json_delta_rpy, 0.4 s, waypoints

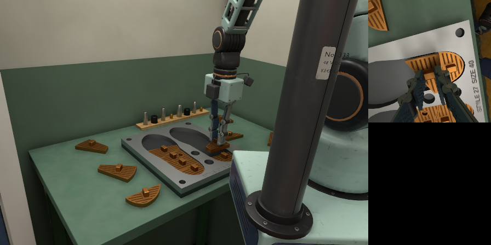R 367 152 927, 0 0 -100, -79 -61 0, 19. Base. Camera -376 280 1284, 92 -3 -39, -1 -100 5

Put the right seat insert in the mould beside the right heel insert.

{"arm": {"position": {"x": -0.3, "y": 1.0, "z": -4.0}, "rotation": {"roll": 0.0, "pitch": -0.1, "yaw": 0.3}, "grip": 0.06}, "base": {"forward": -0.4, "left": 0.0, "turn_left": 0.0}}
